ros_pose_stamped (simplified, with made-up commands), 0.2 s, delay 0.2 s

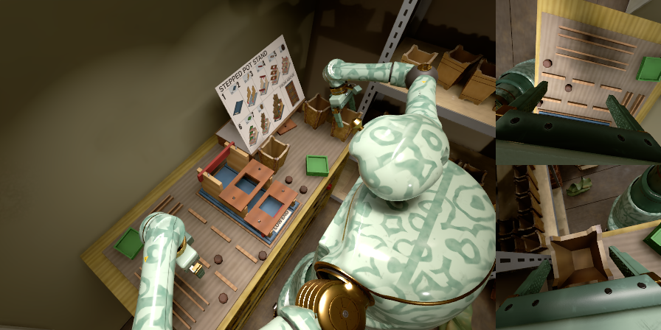R 327 -517 927, -50 0 -87, 0 100 0, 110. L 425 332 1005, 0 0 -100, 100 0 0, 110. Base. Camera 148 371 1739, 37 -44 -82, -79 -61 -3
right_pose: {position: {x: 0.3273, y: -0.5175, z: 0.9266}, orientation: {x: -0.001, y: -0.966, z: 0.001, w: 0.259}}
right_gripper: {position: 0.1098}
left_pose: {position: {x: 0.4246, y: 0.3318, z: 1.0047}, orientation: {x: -0.709, y: -0.706, z: -0.001, w: 0.001}}
left_gripper: {position: 0.1100}
base: {forward: 0.0000, left: 0.0000, turn_left: 0.000}

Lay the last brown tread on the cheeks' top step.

right_pose: {position: {x: 0.3288, y: -0.5023, z: 0.9821}, orientation: {x: 0.000, y: -0.975, z: -0.003, w: 0.222}}
left_pose: {position: {x: 0.4245, y: 0.3321, z: 1.0047}, orientation: {x: -0.708, y: -0.706, z: -0.001, w: 0.000}}
base: {forward: -0.0001, left: -0.0001, turn_left: 0.000}
